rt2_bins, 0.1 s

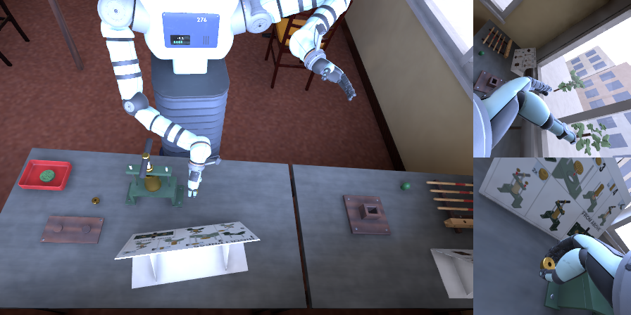R 459 -21 60, 0 0 -100, 91 -42 0, 20, tips 13 23 104, 20 55 105, 5 55 105. L 457 363 617, 94 -28 17, -33 -88 35, 81, tips 13 10 103, 18 -89 104, 3 -89 105. Base. Camera 954 -74 1094, -52 21 -83, 18 98 13

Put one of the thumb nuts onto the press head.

0 128 127 148 128 128 133 240 128 128 128 128 128 128 128 128 128 128 128 128 128 128 128 0 128 128 128 128 128 128 128 128 128 128 128 128
